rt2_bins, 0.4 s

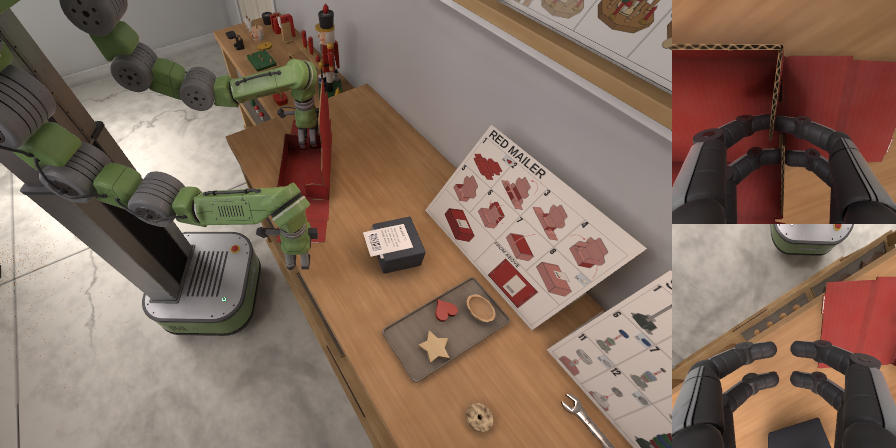R 566 -249 57, -1 12 -99, -1 99 12, 13, tips 18 -14 130, 18 15 131, -18 14 131, -18 -14 131. L 556 205 33, 2 0 -100, 2 100 0, 0, tips 19 -4 133, 18 -18 138, -18 -8 129, -18 8 126. Base. Camera 699 -711 870, -4 56 -82, 100 3 -4

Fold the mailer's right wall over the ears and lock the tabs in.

0 128 125 116 127 128 128 230 128 128 128 128 128 128 128 128 128 128 128 128 128 128 128 128 128 128 255 128 128 128 128 128 128 128 128 128 128 128 128 128 128 128
